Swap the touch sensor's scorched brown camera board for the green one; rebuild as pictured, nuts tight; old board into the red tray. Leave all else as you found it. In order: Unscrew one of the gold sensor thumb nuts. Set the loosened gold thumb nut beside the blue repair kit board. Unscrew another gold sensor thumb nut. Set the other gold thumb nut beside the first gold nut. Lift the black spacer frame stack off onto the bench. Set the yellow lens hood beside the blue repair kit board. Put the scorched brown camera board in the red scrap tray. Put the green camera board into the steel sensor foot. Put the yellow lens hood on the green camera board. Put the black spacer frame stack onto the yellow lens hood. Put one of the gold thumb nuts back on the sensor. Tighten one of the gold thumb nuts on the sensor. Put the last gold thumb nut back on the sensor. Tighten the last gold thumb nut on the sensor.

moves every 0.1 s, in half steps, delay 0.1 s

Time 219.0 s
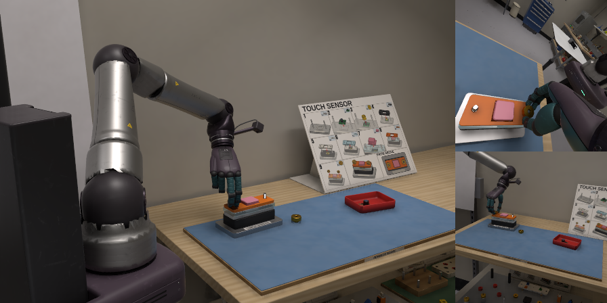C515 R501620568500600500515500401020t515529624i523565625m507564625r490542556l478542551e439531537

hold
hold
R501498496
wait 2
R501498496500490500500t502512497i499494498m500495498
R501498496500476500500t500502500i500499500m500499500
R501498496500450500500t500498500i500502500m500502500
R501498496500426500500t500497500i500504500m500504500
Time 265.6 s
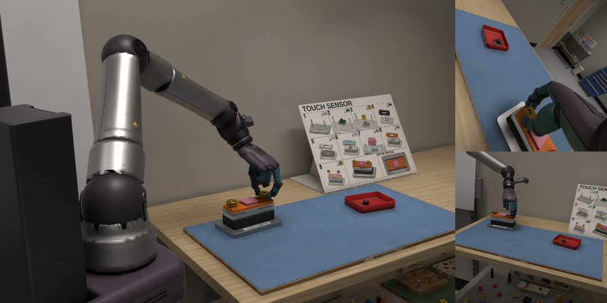C515 R523620582500600501584500445020t515529624i523564625m506565625r490543556l478542550e445527535

R498498496499626502500
R498498496500604503500
R498498496500574503500
R498496496500540503500t501516495i499492498m500492497
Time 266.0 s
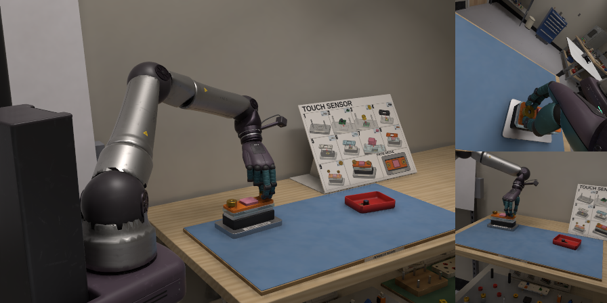C515 R523620582501600500518500402020t515529624i523564625m506565625r490543556l478542550e459544545

Rt500514496i499494498m500493497
Rt500516495i499492498m500492497
Rt500518494m500491496
Rt501519494i499491497
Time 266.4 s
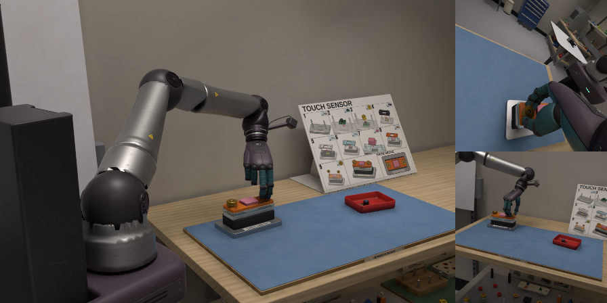C515 R523620582500600500506500400020t515529624i524564625m506565625r490543556l478542550e461545546

R500498497500500500500
Rt500519494
hold
hold
R500498497500500500500
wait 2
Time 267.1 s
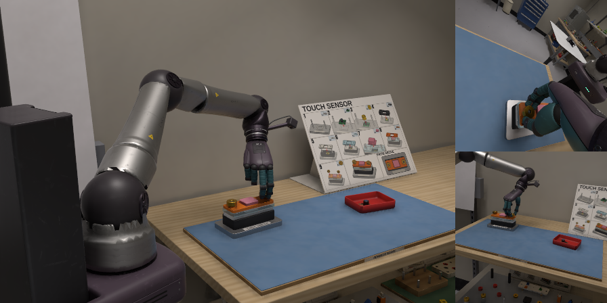C515 R523620582500600499505499400020t515529624i524564625m506565625r490543556l478542550e461546546

hold
hold
R498498496502486501500t500510497i499496499m500495498
R498496496502472501500t500499500i500499500m500499500
R498496496502448501500t500498500i500502500m500502500
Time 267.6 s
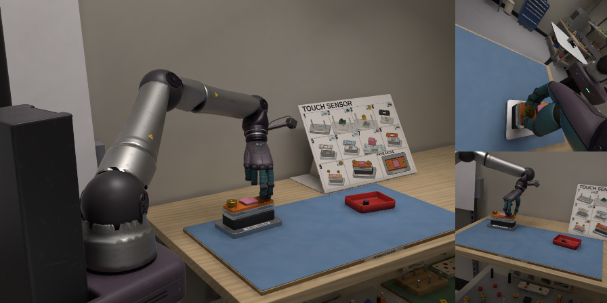C515 R523620582500600500511500401021t515528624i524564625m506565625r490543556l478542550e460544546

R498498496500426500500t499496500i500504500m500504500
R500498497500400500500m500504500
R500498497501380498500
R500496497501368498500t500499500i500501500r500499502l500499501
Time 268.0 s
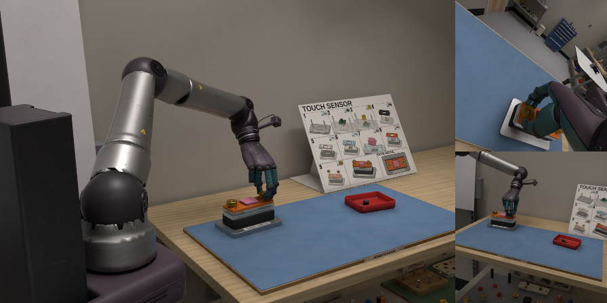C515 R523620582499600500559501419029t515524624i524568625m506569625r490543556l478542550e449535541

R498498496500364497500i500501500r500496503l501498505
R498498496500362497500i500501500r500499505l500499504
R498498496500362497500r500499504l501499506
R498498496501362498500r500501505
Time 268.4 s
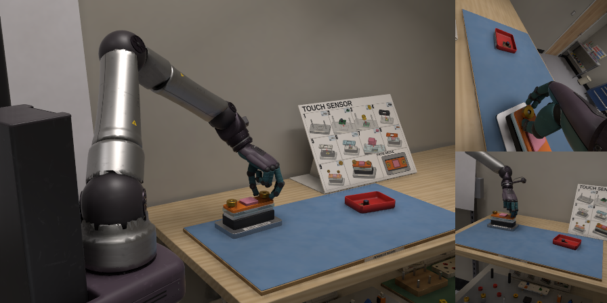C515 R523620581499600500599501487030t515524624i524569625m506569625r490541560l478540555e444520528

R498498496500366500500r500499505l501499504
R498498496503384500500r500499504
R500496497503406500500r500500502
R500494497504422498500r500500501l500500501e598474430
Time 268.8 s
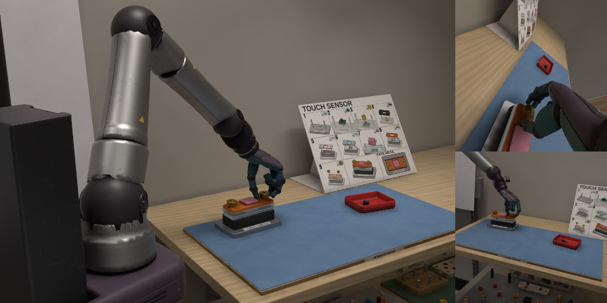C515 R522620581499600499584502554030t515524624i524569625m506569625r490540565l479539559e458509514

R501494498503428500500
R500496497503430500500e613494425
R503496497503432500500
R501494498503432500500
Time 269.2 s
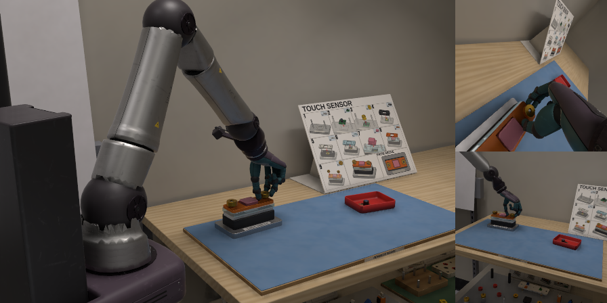C515 R522620581499600499555501583030t515524624i524569625m506569625r490540566l479539560e477508501

R504494498503432500500e623528418
R504494498503420500500
R501496498503406500500
R503494500504390501500e651598420
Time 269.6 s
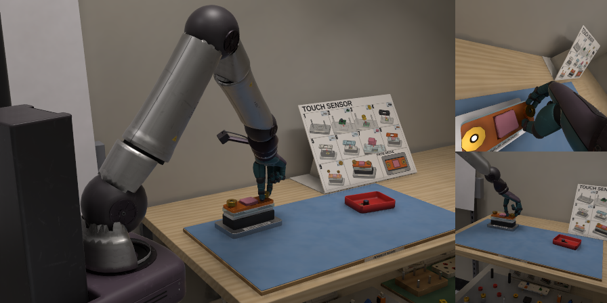C515 R522620581500600498512502599030t515524624i524569625m506569625r490540566l479539560e499515488

R504492498503378503500
R504492498503370503500
R504494498503366503500
R504498498503364503500
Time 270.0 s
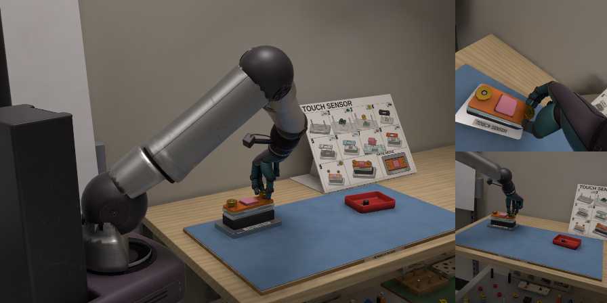C515 R523619581500600499442501582030t515524624i524569625m506569625r490540566l479539560e519534483

R503500497502364501500
R500500497500364500500
R498500499500364500500
R498500499499376502500
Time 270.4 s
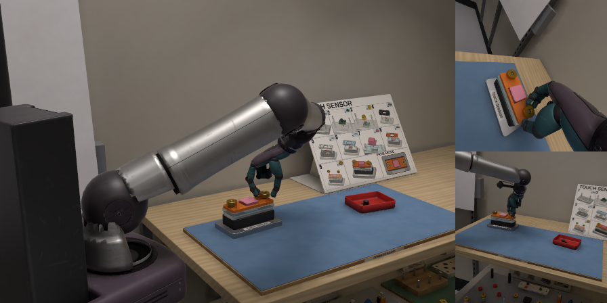C515 R523619581501600501401500515030t515524624i524569625m506569625r490540566l479539560e524550499

R498500499499398502500
R497500497497430500500
R497498497498462499500
R500498497498484499500
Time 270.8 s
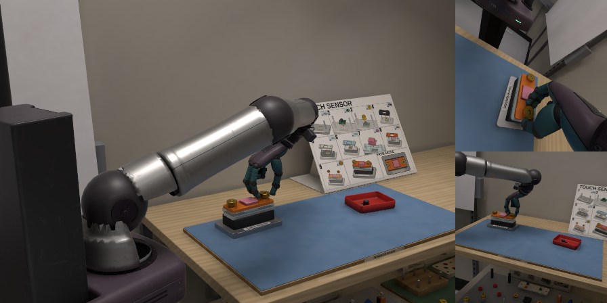C515 R523619581500600500405500467030t515524624i524569625m506569625r490540566l479539560e519556512

hold
R500500497
hold
Rt500505500i500495500m500495500
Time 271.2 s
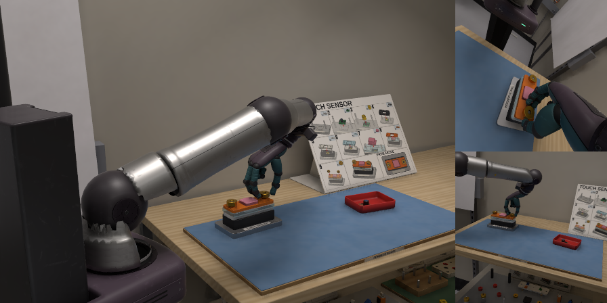C515 R523619581500600500406500465030t515524624i524569625m506569625r490540566l479539560e519556512

R498498499500506500500
R498498499500514500500i500495500m500495500
R500498497500534500500t500499500i499495500
R500498497500556500500t501507498i499497499m500497498l500500499e523488451
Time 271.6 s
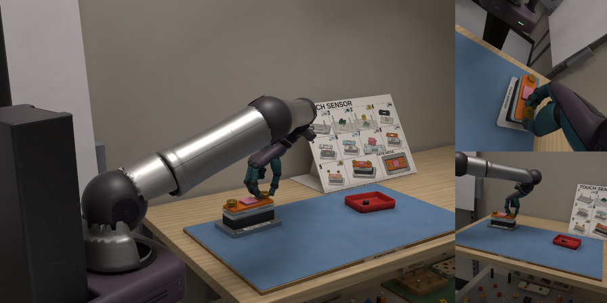C515 R523620582500600499404500473023t515527625i524564626m506565626r490540566l479539560e520555511

R501498496500588500500t501515496i499495498m500494497r500500497l500500497
R501498498503614500500t502521493i499493497m500491496l501500497
R501496496503630500500t502519494i499492497
R500496497502638501500i498491498r500500497l501501498
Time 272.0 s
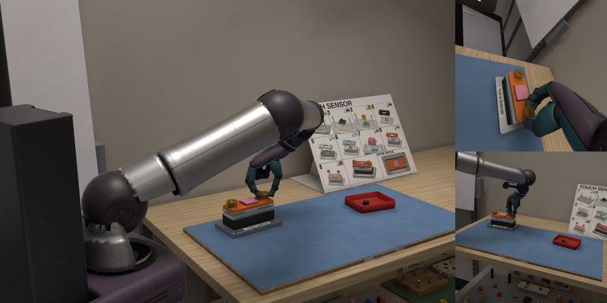C515 R523620581501600499405501532019t515530624i524564625m506565625r491540563l479539557e524548495

R500496497502640501500l500500498
R500496497502640501500r500500497l500500498
R500498497503638500500i498491497r500500497l500500498
R500500497501636498500
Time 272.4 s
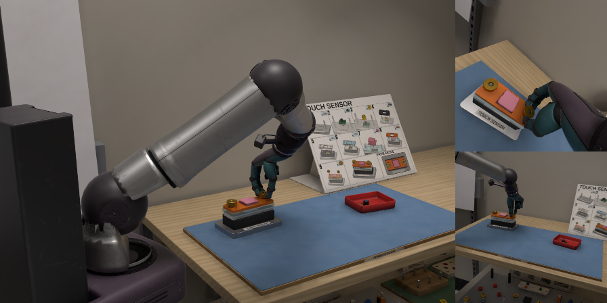C515 R523620581499600499459501591020t515530624i524564625m506565625r491540560l479540554e516530481

R500500497501622498500r499501497l500501498
R500498497501606498500
R501498496501592498500e361426579
R501498496500582497500r500501499l500501498e361446584
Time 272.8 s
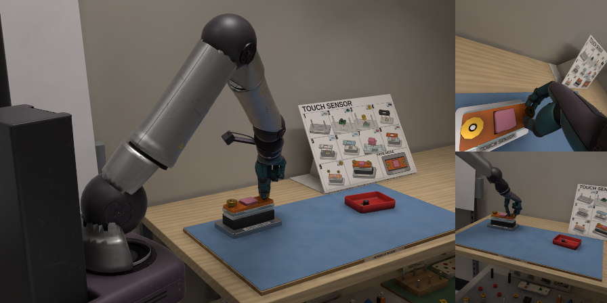C515 R522620581499600499519501598019t515530624i524563625m506565625r490541557l478541552e500515487

R501498496500574497500
R501498496498568499500e370480584
R501498496498566499500r500502499e374492582
R501498496498570499500e375506580
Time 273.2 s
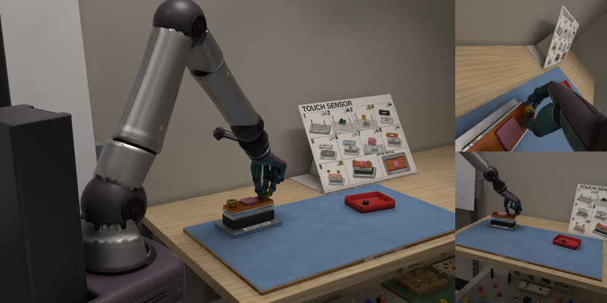C515 R522620581499600500563501578019t515530624i524564625m506565625r490542556l478542551e472507504

R500498497498578499500e379518579
R501498496498584499500
R501498496498594499500
R501498496498610499500e404556584
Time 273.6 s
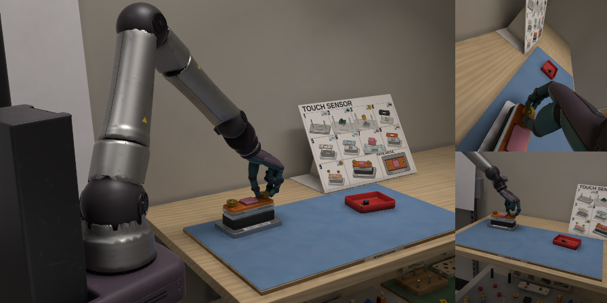C515 R522620581498600500592501540020t516530624i524564625m506565625r490543556l478542551e453511517

R500498497498626499500e431568586
R500498497497636497500
R500498497498638499500
R500498497498638499500
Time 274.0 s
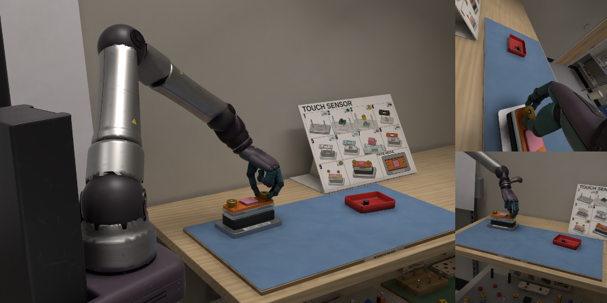C515 R523620582499600500597501474020t516529624i524564625m506564625r490543556l478542551e444520528

R500498497500638500500
R500498497499638502500
R500498497499628502500
R500498497500606503500
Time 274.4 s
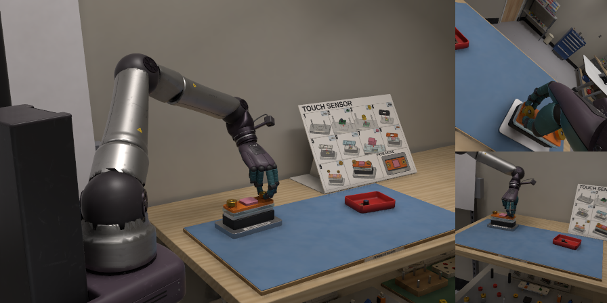C515 R523620582501600500547500411020t516529624i524564625m506564625r490543556l478542551e449536542

R498498496500574503500
R498498496500540503500
hold
Rt500518495
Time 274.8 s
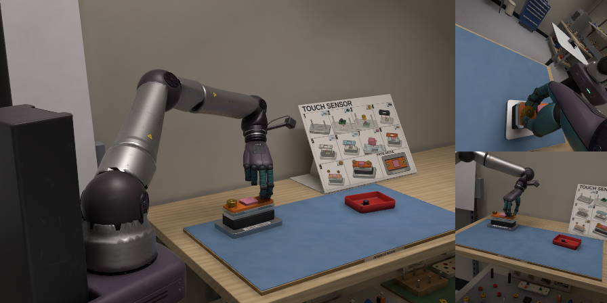C515 R523620582501600499506499400020t516529624i524564625m506564625r490543556l478542551e460546546

hold
hold
R500498497500500500500
hold
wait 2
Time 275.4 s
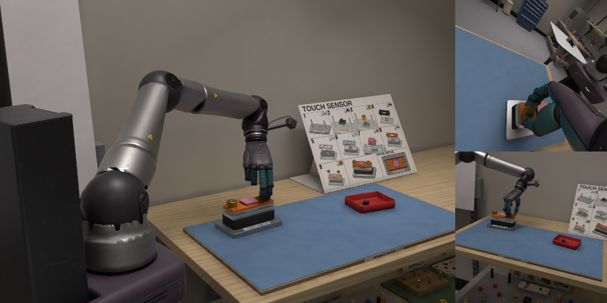C515 R523620582501600499505499400020t516529624i524564625m506564625r490543556l478542551e460546546

R500498497500500500500
hold
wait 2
R498498496503486503500t499513496i499493498m500494498
R498498496502472504500t500505499i500498499m500498499
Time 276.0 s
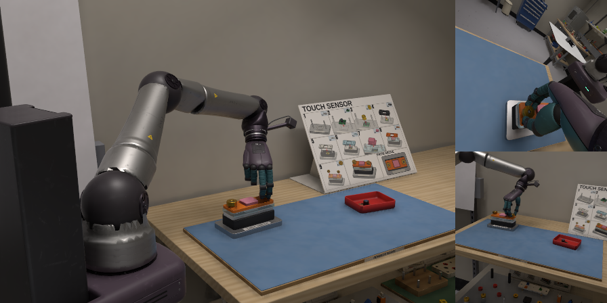C515 R523620582502600499505499400020t515529624i524564625m506564625r490543556l478542551e460546547

R498498496502448504500t500499500i500501500m500501500
R498498496502424501500t500497500i500503500m500503500
R498498496502398501500t499496500i500504500m500504500
R500498497500378500500
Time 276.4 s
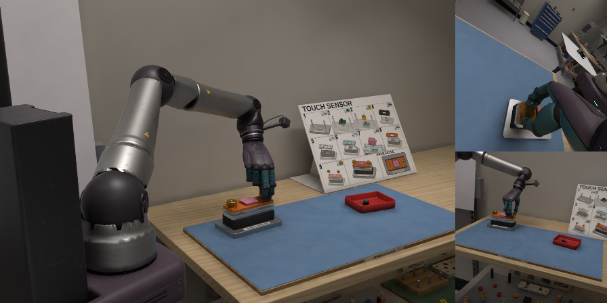C515 R522620582500600500529500404024t516527624i524566625m506566625r490543556l478542551e455541545

R501498496500368500500
R501498496500362500500i500501500r500498504l500499504
R500498497501362498500m500501500r500499504l500499503
R497500497501360498500r500498507l501498506
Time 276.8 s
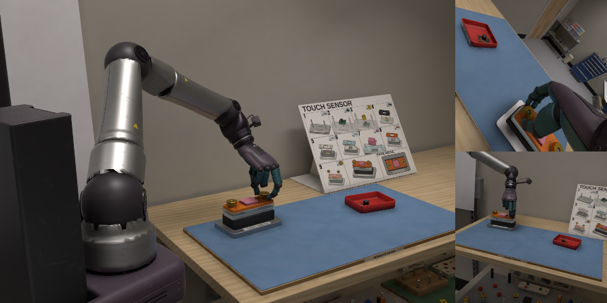C515 R523620581499600500585501448029t516525624i524569625m506569625r490543556l478541551e444527535

R497500497501362498500
R497500497501364498500r500499505l501499504
R497498497501384498500i499501500r500500502
R497496497503404500500r500500502l500500502
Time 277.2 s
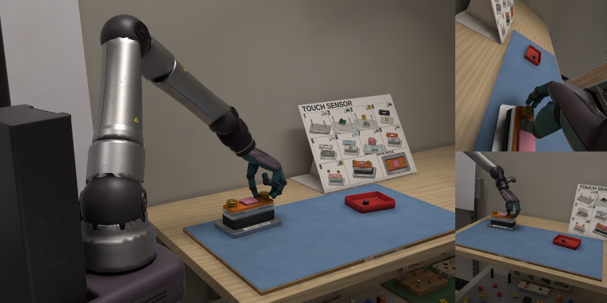C515 R523620581499600499594502534030t516524624i524569625m506570625r490541564l479539558e454511517

R497494497503420500500e600472427
R498494499504426498500
R500494497504428498500e614492423
R501494498504430498500t499499500
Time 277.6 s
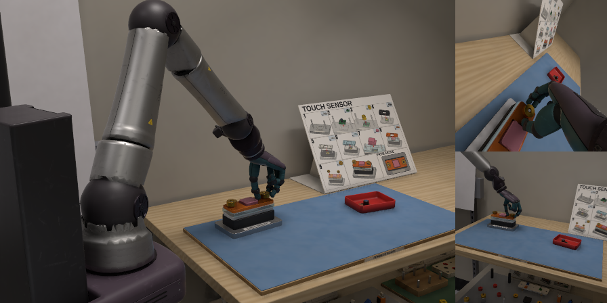C515 R522621581499600499568502574030t516525624i523570625m506570625r490541565l479539559e471508505

R501494498503432500500
R501494498503430500500e625528417
R500494500503418500500i501500500
R500494500503404500500
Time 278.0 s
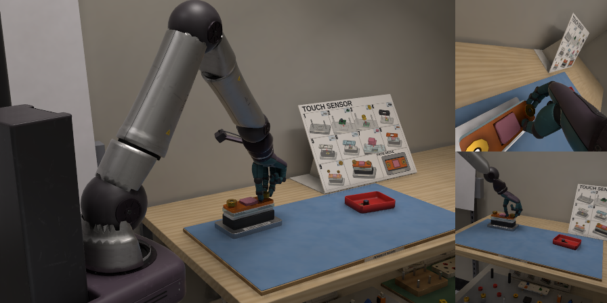C515 R522621581499600498533502594031t515524624i523570625m506570625r490541565l479539559e492512492

R503492500504390501500
R504492498504378501500e639616444
R504490498504368501500
R503492500504364501500
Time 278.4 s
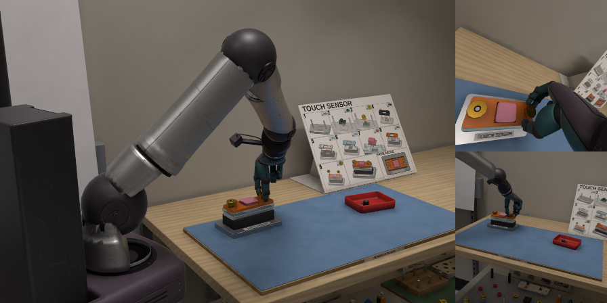C515 R522620581500600498470502595031t515524624i524570625m506570625r490541565l479539559e516529482

R503496500504364501500
R503498500504364501500
R500498500503362500500r500500501
R499498502502362501500
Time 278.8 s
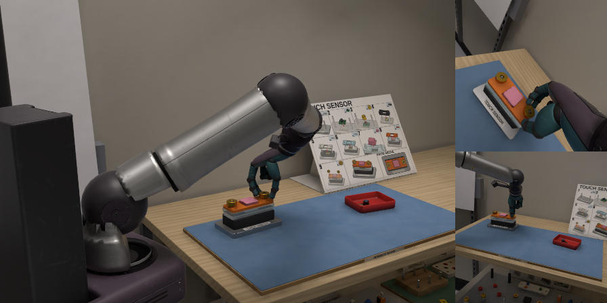C515 R523620581500600500410500544031t515524624i524570625m506570625r490541565l479539559e524547493

R497498500500374500500
R497498500500398500500
R497498500500428500500
hold
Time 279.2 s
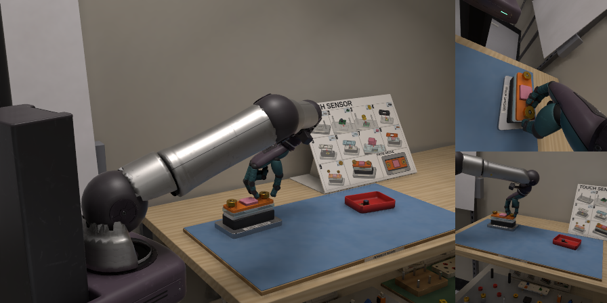C515 R523620581500600500402500482031t515524624i524570625m506570625r490541566l479539559e521555508

hold
hold
hold
hold
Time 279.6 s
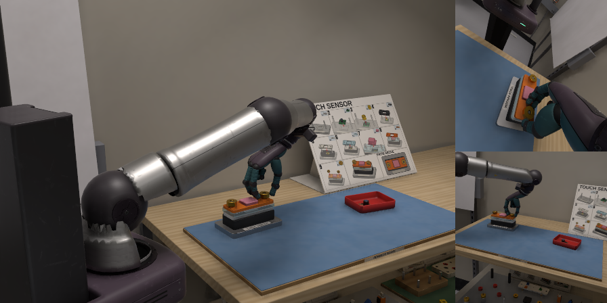C515 R523620581500600500406500466031t515524624i524570625m506570625r490541566l479539559e519556512

hold
R500498497500504500500t500505500i500496500m500496500
R500498497500514500500
R500498497500534500500i500496500m500496500
R500498497501556498500t500499500i500496500m500496500
